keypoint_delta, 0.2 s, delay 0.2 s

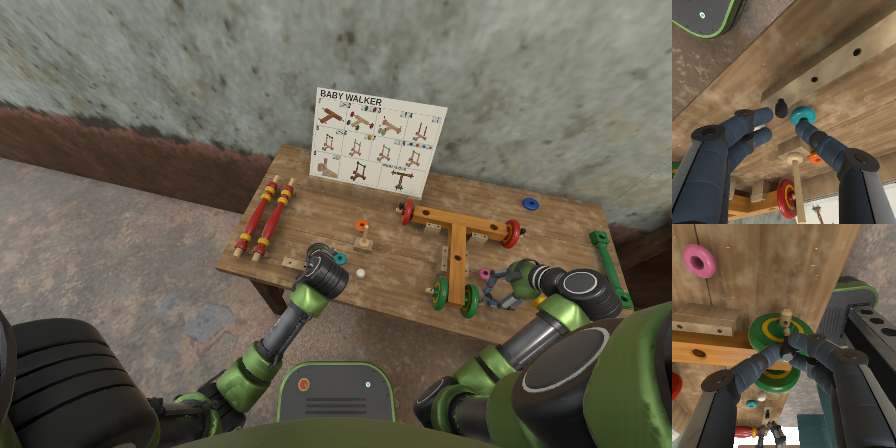R 408 715 234, -28 96 0, 0 0 -100, 6, tips 0 -11 146, 12 13 147, -12 11 146. L -10 757 329, 22 95 23, -54 -7 84, 23, tips 0 21 145, 12 -19 147, -12 -19 147. Base. Head 0 57. Camera 841, 0 84 54, 100 0 0

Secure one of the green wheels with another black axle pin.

R502510502499500493499500505t500506498i500494497m500496498 L502524505498501501503501493t500499500i500500500m500500500 B500500500
